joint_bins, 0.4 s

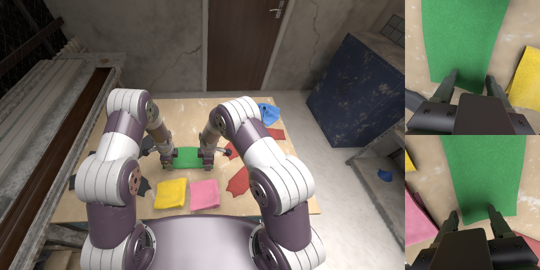R joints -24 38 30 88 -5 20 -61, 438 -25 850, 6 0 -100, 100 0 6, 63. L joints -5 39 25 100 -1 12 -84, 440 157 847, 7 0 -100, -100 -1 -7, 64. Torso joints 736. Base. Head 0 52. Camera 18 1 1605, 62 0 -79, 0 -100 0

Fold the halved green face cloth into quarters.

127 114 123 136 133 142 125 168 128 113 123 137 130 143 128 169 128 128 128 128 128 128
